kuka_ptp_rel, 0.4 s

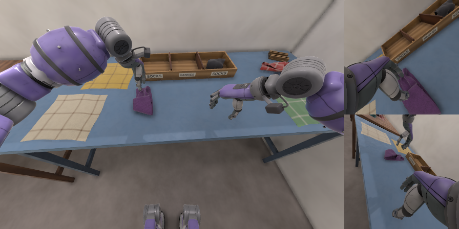R joints 77 70 -50 126 75 -60 5, 451 -191 102, 0 0 -100, 70 72 0, 62, tips 15 8 125, 21 86 125, 4 86 126, -13 86 122. L joints 104 38 -70 96 56 -84 54, 592 138 115, -17 0 -99, -99 -1 17, 44, tips 15 -18 125, 21 -76 126, 4 -77 126, -13 -77 122. Torso joints 362. Base. Head 0 54. Camera 179 0 452, 59 0 -81, 0 -100 0

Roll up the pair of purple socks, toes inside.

R: PTP_REL {A1 -0.08, A2 -0.03, A3 -0.06, A4 -0.05, A5 -0.07, A6 0.07, A7 -0.02}
R: GRIP(62.6)
L: PTP_REL {A1 -4.18, A2 7.81, A3 -1.88, A4 16.53, A5 -12.86, A6 6.74, A7 7.56}
L: GRIP(49.4)
L: SET_thumb({thumb_x 0.9, thumb_y 3.8, thumb_z 0.0})
L: SET_index({index_x 0.1, index_y -1.4, index_z 0.0})
L: SET_middle({middle_x 0.0, middle_y -2.7, middle_z 0.1})
L: SET_ring({ring_x 0.0, ring_y -2.6, ring_z 0.0})
